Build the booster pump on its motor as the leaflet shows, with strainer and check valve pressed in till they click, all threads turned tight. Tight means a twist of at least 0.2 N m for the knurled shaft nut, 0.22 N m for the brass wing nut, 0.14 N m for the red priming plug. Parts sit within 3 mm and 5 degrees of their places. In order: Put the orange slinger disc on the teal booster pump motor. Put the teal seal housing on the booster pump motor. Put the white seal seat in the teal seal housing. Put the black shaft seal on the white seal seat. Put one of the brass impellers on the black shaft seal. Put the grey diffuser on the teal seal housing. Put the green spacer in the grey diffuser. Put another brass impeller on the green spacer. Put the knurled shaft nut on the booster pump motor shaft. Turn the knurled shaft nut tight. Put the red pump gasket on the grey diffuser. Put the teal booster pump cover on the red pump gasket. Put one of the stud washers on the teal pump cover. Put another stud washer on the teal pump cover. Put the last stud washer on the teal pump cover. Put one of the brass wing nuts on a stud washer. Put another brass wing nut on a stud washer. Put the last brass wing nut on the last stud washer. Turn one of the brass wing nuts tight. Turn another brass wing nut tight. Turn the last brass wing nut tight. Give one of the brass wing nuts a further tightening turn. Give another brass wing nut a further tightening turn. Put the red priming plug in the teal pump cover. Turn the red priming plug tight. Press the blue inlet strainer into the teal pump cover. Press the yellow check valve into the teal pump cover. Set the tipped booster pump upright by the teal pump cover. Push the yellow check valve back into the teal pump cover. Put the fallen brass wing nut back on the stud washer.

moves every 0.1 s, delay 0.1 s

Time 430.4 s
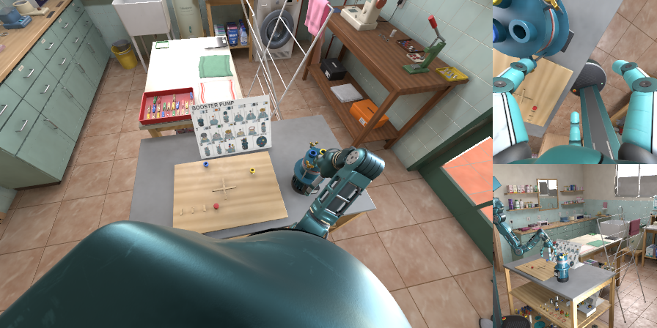C557 R566656326500600500514500401132t500423652i563536653m437537652e533638270 E534557

R482500500t500505501
R483501506
R487500513
R493500517t500497499
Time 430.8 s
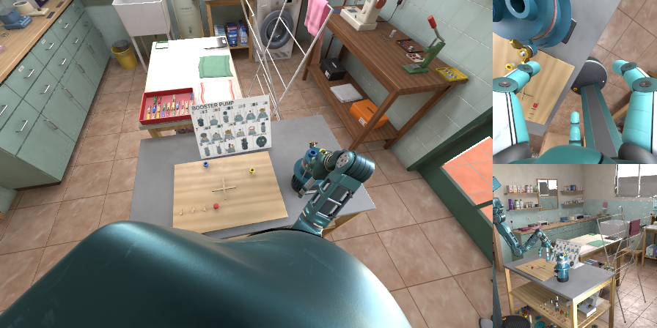C557 R560656326500600500513500401126t500432654i563536653m437537652e529640270 E534557

R500500518t500495499
R506500516t500493499
R512500513t500491498
R516500508t500492498
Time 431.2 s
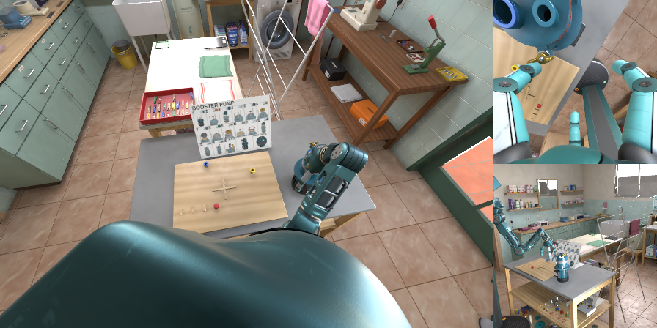C557 R559656332499600500514500401126t500433654i563536653m437537652e530638273 E534557

R518500501t500493498
R518500495t500495499
R515500489
R509500485t500501500
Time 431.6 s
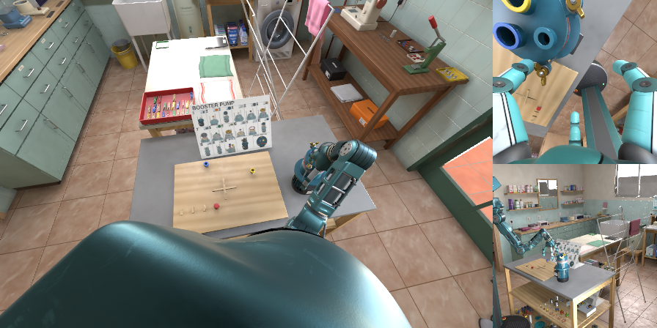C557 R565656333500600500514500401132t500423651i563536653m437537652e534636274 E534557

R502500482t500503501
R495500483t500505501
R489500486t500507502
R485500491t500508502
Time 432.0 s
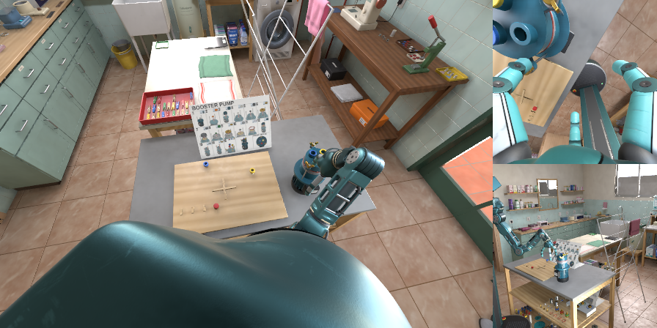C557 R567656327500600500514500401134t500420651i563536653m437537652e533638271 E534557

R483500497t500509502
R483500503
R484500510t500503501
R489500515
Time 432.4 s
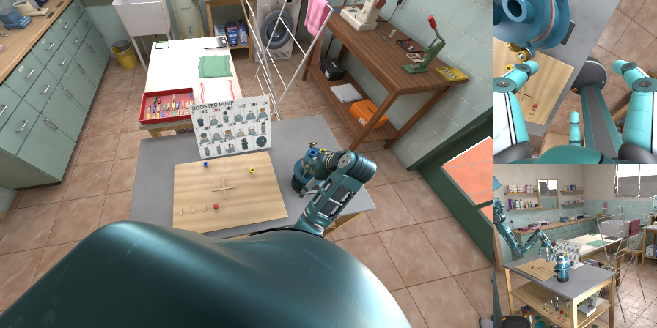C557 R561656326500600500513500401127t500430653i563536653m437537652e529640269 E534557

R496501518t500497500
R503501517t500495499
R510501514t500493499
R513500510t500492498
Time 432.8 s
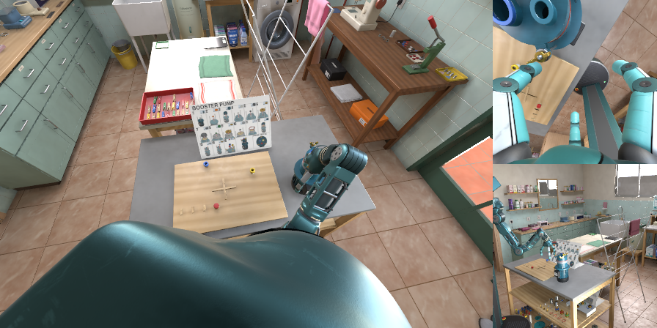C557 R559656332500600500514500401125t500433654i563536653m437537652e530639273 E534557

R510499506t500491498
R506499503t500491498
R502497502t500491498
R500495501t500492498
